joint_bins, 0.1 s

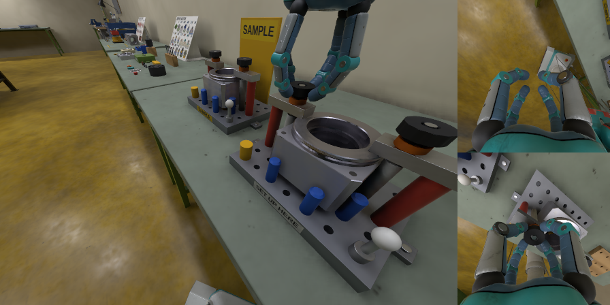R joints 89 25 -70 97 89 -92 -134, 394 -2 965, 0 0 -100, -73 -68 0, 32, tips 0 -22 123, 22 0 123, 0 24 123, -22 0 123. L joints 68 111 -46 120 -64 98 4, 314 444 1110, 1 0 -100, 88 -47 0, 24, tips 0 19 123, 19 0 123, 0 -19 123, -19 0 124. Torso joints 433. Base. Camera 157 26 1033, 71 23 -66, 31 -95 0

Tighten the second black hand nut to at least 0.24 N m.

127 128 129 128 127 127 174 22 128 135 125 120 128 123 128 118 123 138 128 123 128 128 128 128 128 128 128 50 128 128 128 128 128 128 128 128 128 128 128 128 128 128 128 128
